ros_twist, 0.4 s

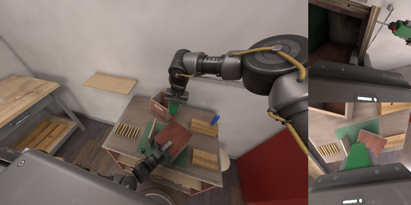R 552 45 324, 0 1 -100, 2 -100 -1, 42. L 416 24 161, 87 -49 1, 0 0 100, 11. Base. Camera 123 24 805, 66 21 -72, 30 -95 0

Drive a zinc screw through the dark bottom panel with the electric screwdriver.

right_twist: {linear: {x: 0.002, y: -0.001, z: -0.004}, angular: {x: 0.00, y: 0.00, z: 0.00}}
right_gripper: {position: 0.032}
left_twist: {linear: {x: 0.000, y: 0.000, z: 0.000}, angular: {x: 0.00, y: 0.00, z: 0.00}}
left_gripper: {position: 0.000}
cmd_vel: {linear: {x: 0.000, y: 0.000}, angular: {z: 0.000}}
